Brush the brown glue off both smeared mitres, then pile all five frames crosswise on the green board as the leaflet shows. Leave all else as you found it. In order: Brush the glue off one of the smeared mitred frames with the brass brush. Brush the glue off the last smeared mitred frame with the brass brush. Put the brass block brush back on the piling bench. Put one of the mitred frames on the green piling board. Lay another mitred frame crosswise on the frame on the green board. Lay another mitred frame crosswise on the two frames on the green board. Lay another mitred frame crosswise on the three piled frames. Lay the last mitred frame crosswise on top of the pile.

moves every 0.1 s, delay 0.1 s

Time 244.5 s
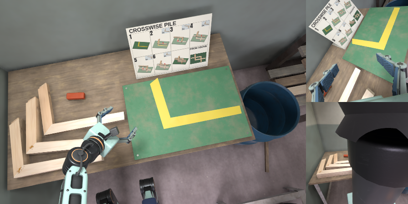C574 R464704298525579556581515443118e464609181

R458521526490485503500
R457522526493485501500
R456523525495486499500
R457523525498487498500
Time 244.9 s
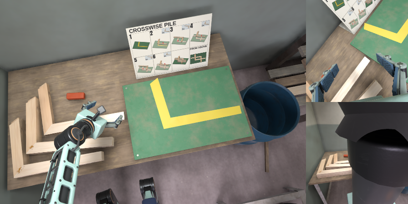C574 R447712309515584552590510457118e452612196

R457524525501487497500
R458523524504488496500
R457523524506488495500
R457523525508488495500e460520516
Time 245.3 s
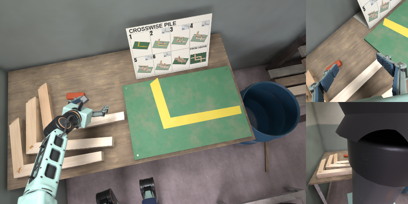C574 R426724322510580559597505477118e440619208

R458523525511489495500e451524510
R458523525513489495500e441530503
R460524523514489496500e433539497
R462525521513490497500
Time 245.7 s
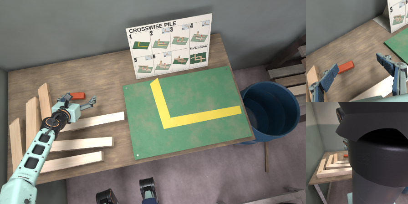C574 R410733331505570572600501492118e416632212

R467528518511491497500
R474531515507494498500
R483528510504496500500
R490524507
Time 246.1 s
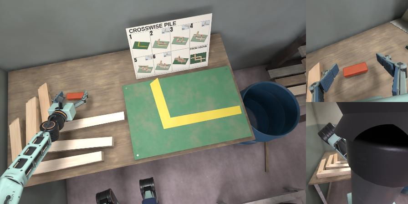C574 R398745338499562579600499502118e396652211

R495515503501499500500
R498506501
hold
hold
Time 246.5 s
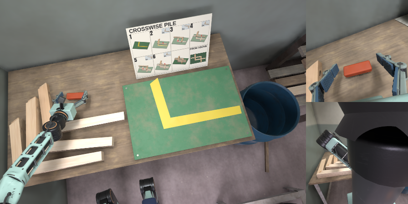C574 R396749339498561579600499503118e393657211

R500502499
R497508500500499500500
R495516502501498501500e494514503
R496520503e492519504
R499520503500500500500e492520503
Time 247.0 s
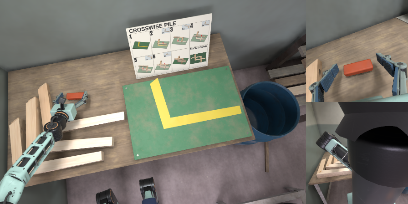C574 R395754339497561580600499505118e391662213

R499518502
R500516502
R500509501
hold
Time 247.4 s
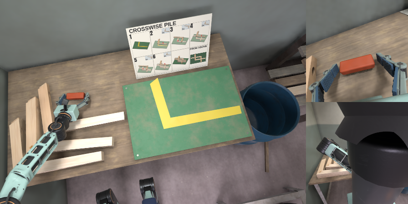C574 R395762341497561579600499505118e389669214

hold
hold
R500500500500500500460
R500500500500500500460
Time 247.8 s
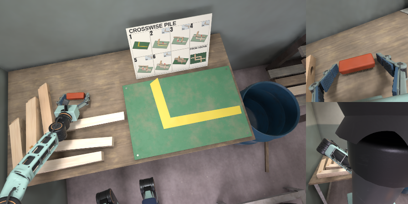C574 R395762340497561579600499505111e389669214

R500500500500500500460
R500500500500500500460
R500500500500500500460
R500500500500500500490
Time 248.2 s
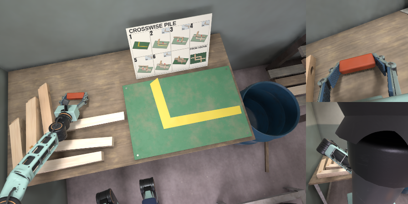C574 R395762340497561579600499505095e389669213

R500499500500500500490
R500492499500500500490
R500484498
R500476497
R500472497
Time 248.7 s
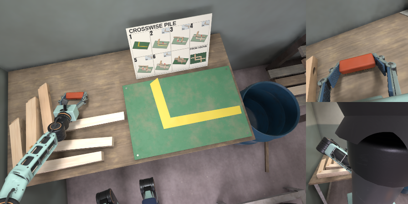C574 R394757340497561580600499505095e391663212

R500470497
R500472497
R501478497
R501485498
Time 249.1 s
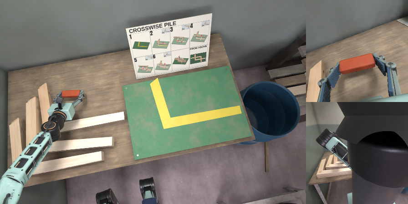C574 R395744338497560580600499505095e396652210

R500492499
R499497500
hold
hold
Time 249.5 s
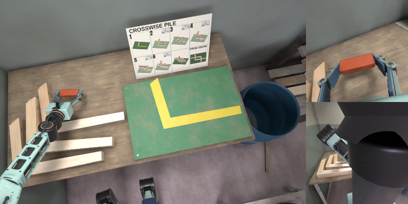C574 R395742338497561579600499505095e397650210

R498499497500496500500
R495497493500491500500
R493496490500487500500
R492496487500484500500
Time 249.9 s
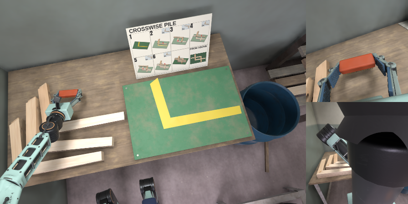C574 R393741336490561579599499514095e398648209

R491496485500482500500
R491497483500481500500e513487504
R491498483500481500500e514487506
R491499482499480500500e513490507
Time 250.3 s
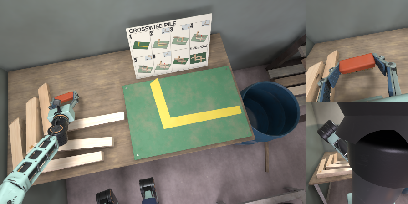C574 R389739329469560573592498540095e402643209

R491500480499481500500e511492507
R491500479500481500500
R491499478500480500500
R492500477499480500500
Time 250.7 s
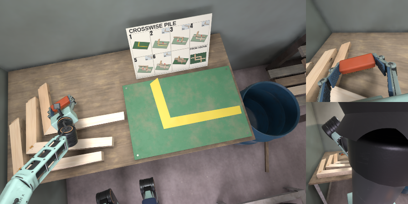C574 R385739320449561561576498565095e407640212

R493500475499481500500
R492500474500481500500
R492499475500481500500
R493500477499483500500
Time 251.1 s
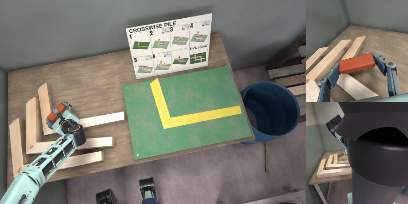C574 R382739309434561544554498584095e410639215

R495500482499487500500
R497500488500491500500
R499500494
hold
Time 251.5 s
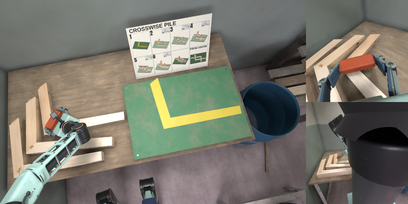C574 R380739302428561532538498592095e412639217

hold
hold
hold
R493501494500501500500
R486502486500503500500
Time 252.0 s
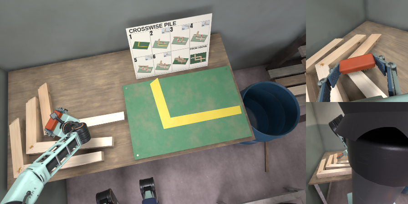C574 R378740300428561532540498592095e411638216

R479502478500505500500e491493475
R475503473500506500500
R472504470499507500500
R471504469499507500500
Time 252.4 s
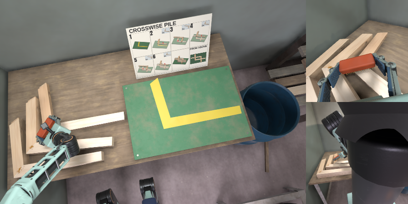C574 R368741290431561538547499588095e408635203

R470504469500507500500
R471505469500507500500
R474504472500506501500
R477504476500506501500
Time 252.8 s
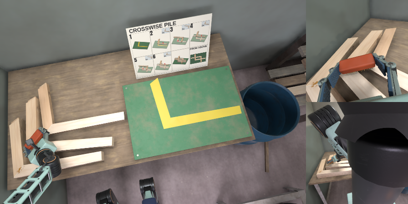C574 R355743277435561545556499583095e404633189

R482505481500504500500
R487507486500503500500
R493510492
R498511497
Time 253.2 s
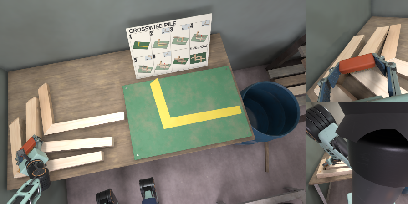C574 R349746270437561548561500579095e401635182

R500507500
hold
hold
R506504507
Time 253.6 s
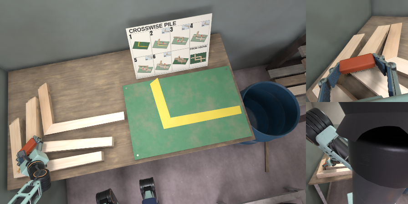C574 R349747270436560549560499580095e399636182

R512504515
R515504519
R514504517
R504504504
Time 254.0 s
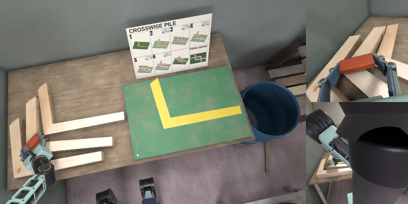C574 R354747277436560548560500580095e400637188

R494504490
R487504481
R487504483
R497504496
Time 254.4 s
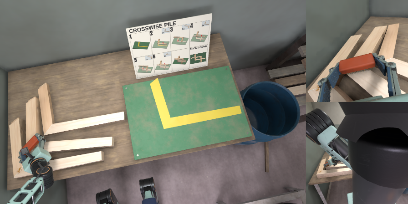C574 R350747272437560549561499579095e399637183

R507504509
R514504518
R514504517
R505504504
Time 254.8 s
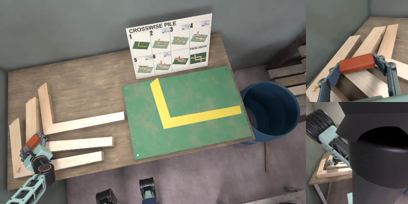C574 R354747277436560548560500580095e400637188

R494504490
R486504482
R485504484
R494504498
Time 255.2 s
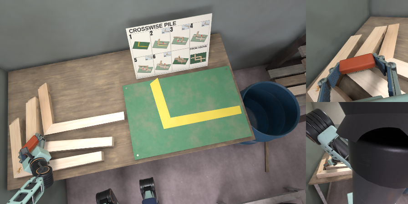C574 R350747272437560549561499579095e399637183

R505504511
R513504520
R514504518
R504504504e497503502
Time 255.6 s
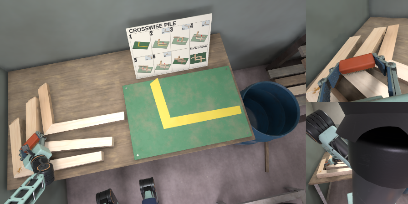C574 R353747278436560548560500580095e400637189

R493504490
R487504481
R488504483
R497504495
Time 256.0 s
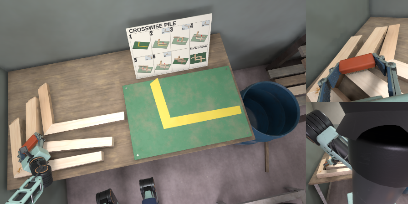C574 R349747273437560549561499579095e399637183

R507504509
R514504518
R514504517
R505504504
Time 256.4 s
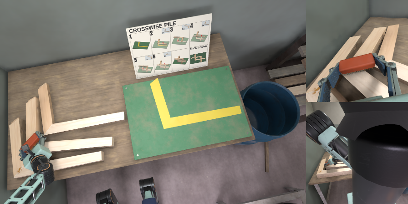C574 R353747278436560548560500580095e399638188

R494504490
R487504481
R486503481
R492496487498500499500
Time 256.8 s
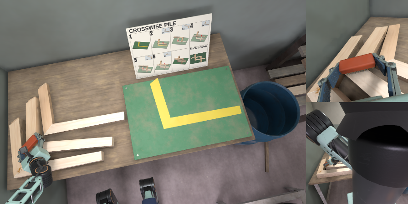C574 R349747272437560549561499579095e399637183

R496489491
R497487490
R495491485500499500500
R492495478500498500500
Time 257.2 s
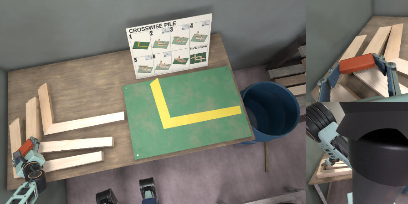C574 R347743267437561548560500580095e403632179

R489498471500497500500
R487500464500497500500
R485500460500496500500
R485500460500496500500
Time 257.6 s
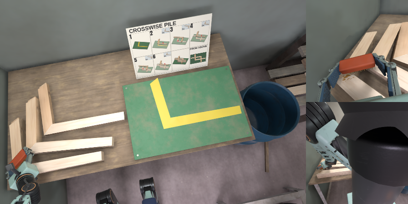C574 R341742252435561545556500583095e405631170

R487500464500496500500
R490500473
R493500482500498500500
R497501490
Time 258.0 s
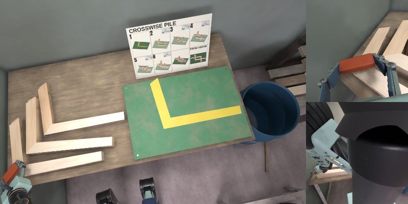C574 R336742239433561542553500585095e407630161

hold
R500500500
hold
R499501500
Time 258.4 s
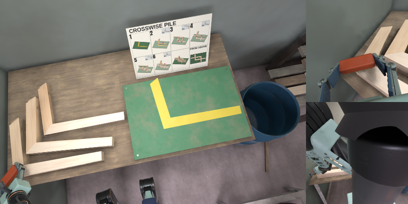C574 R336743239433561542553500585095e407630161

R498507500
R496512500
R497513500501500500500
R499511500
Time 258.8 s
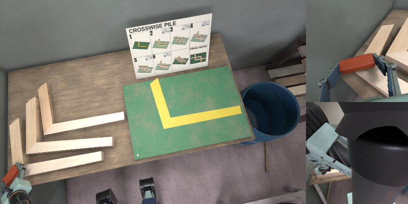C574 R335747239433561542553500585095e403634160

R500506500
hold
hold
R507504511
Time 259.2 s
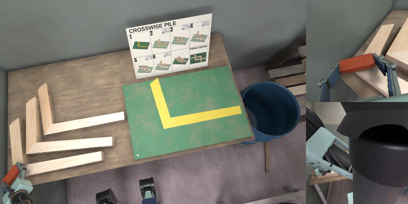C574 R335747239432560542553500585095e402635160

R514504523
R519503530
R517503525
R505503505
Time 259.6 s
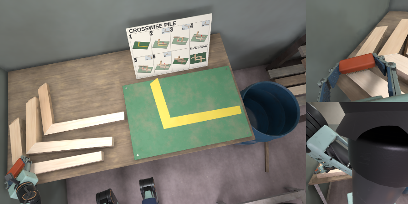C574 R341747248432560542552500585095e401635168

R492503485
R484504473
R485504475
R497503494
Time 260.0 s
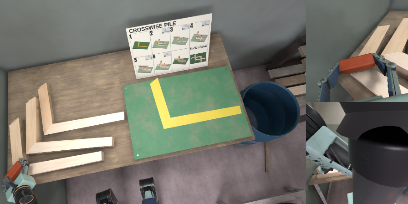C574 R336747241432560543553499585095e401635161

R510503514
R518503527
R517503525
R504504506
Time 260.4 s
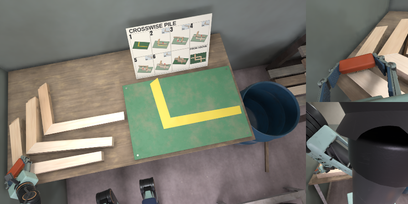C574 R341747248432560542552500585095e401635168

R491504485
R482504472
R483504475
R494504495
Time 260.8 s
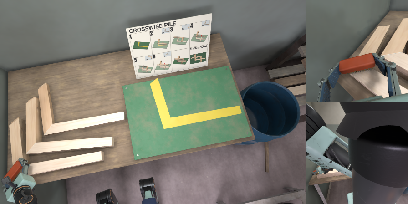C574 R335747240432560543553499585095e401635161

R506504516
R515503529
R516504527
R505504506
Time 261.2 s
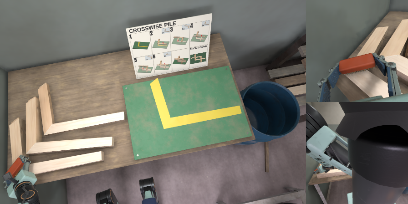C574 R339747249432560542552500585095e400635169

R492504485
R484504472
R485504474
R497504493
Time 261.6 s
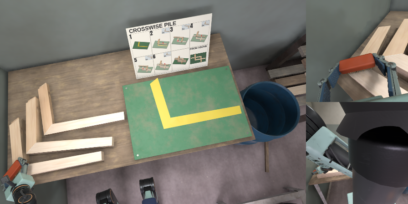C574 R335747242433560543553499585095e401636162

R510503514
R518503528
R517504526
R504504505
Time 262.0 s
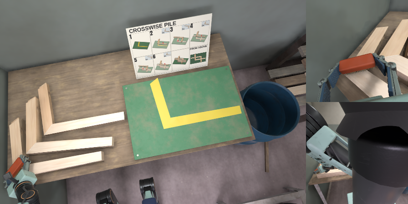C574 R339747249432560542552500585095e400635169

R492504485
R484504472
R484502472
R491496482500499498500
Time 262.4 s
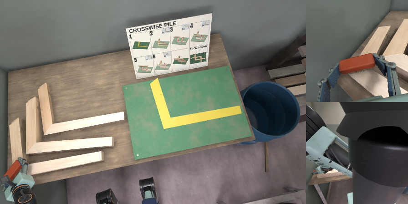C574 R334747240433561542553499585095e401635161

R499488494499499498500
R506485503
R513489507500500499500
R519494511
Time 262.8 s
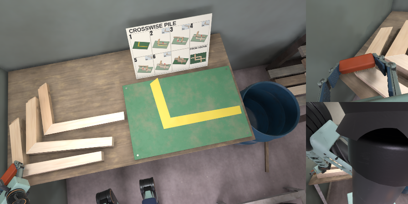C574 R338742242434562542552498585095e407630163

R525496515
R532498520
R537499523
R539498524
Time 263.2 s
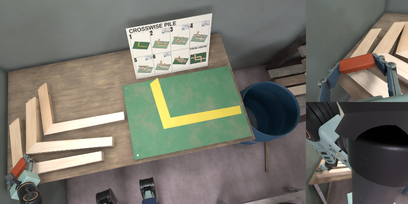C574 R350741249434562542552498585095e410627170

R539498524
R537498522
R532498520
R525499516
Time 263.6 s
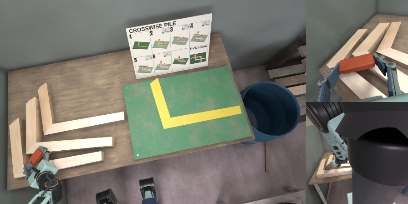C574 R367740259434562542552498585095e413624180

R517500510
R508499505
hold
R500500500
